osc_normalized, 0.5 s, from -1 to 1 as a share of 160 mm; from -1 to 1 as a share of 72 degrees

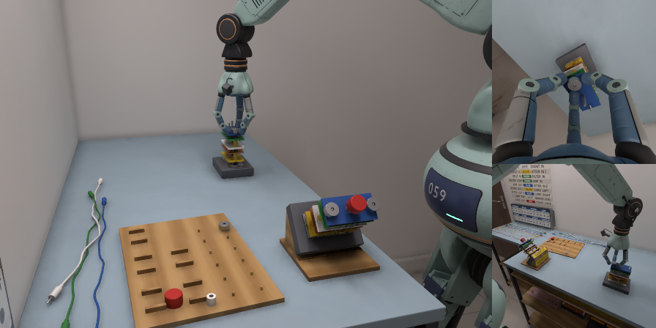R 424 -430 135, 0 0 -100, 52 -85 0, 27, tips 0 -21 147, 19 11 147, -19 11 146. Base. Camera 708 654 405, -26 -91 -32, -96 28 0

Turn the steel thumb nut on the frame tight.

[0.000, 0.000, 0.000, 0.000, 0.000, 0.000, 0.97, 0.000, 0.077, -0.028, -0.098, -0.058, -0.046, 0.092, -0.055, -0.040, 0.000, 0.000, 0.000]
